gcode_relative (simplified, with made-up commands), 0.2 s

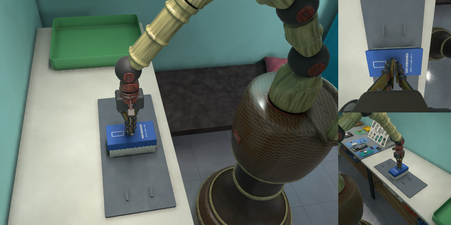R 626 -42 110, 0 0 -100, -100 3 0, 2. Camera 710 718 1003, -20 -66 -72, -97 22 6

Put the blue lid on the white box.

G91 G1 X0.2 Y-0.1 Z-4.6 A0.0 B0.0 C0.0 S0.3
